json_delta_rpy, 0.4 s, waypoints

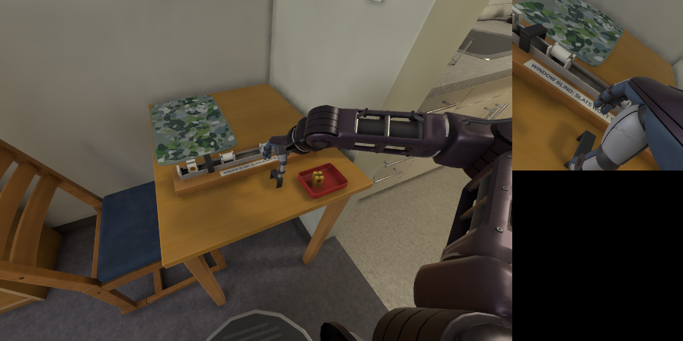R 481 -165 825, -2 17 -99, 99 15 0, 64, tips 13 1 104, 20 78 106, 5 78 106, -9 34 55, -18 33 50. Base. Head -15 47. Camera 127 -23 1209, 66 -17 -73, -26 -97 0

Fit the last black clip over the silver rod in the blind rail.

{"arm": {"position": {"x": -6.2, "y": -11.9, "z": -8.9}, "rotation": {"roll": -0.2, "pitch": 0.2, "yaw": 0.1}, "thumb": {"thumb_x": 0.1, "thumb_y": -0.6, "thumb_z": 0.0}, "index": {"index_x": 0.4, "index_y": 0.7, "index_z": -0.2}, "middle": {"middle_x": 0.0, "middle_y": -0.1, "middle_z": 0.0}, "ring": {"ring_x": -0.1, "ring_y": 0.3, "ring_z": -0.4}, "little": {"little_x": 0.3, "little_y": 0.0, "little_z": 0.0}}, "base": {"forward": -0.2, "left": 0.5, "turn_left": 0.0}, "head": {"pan": 0.3, "tilt": 0.1}}
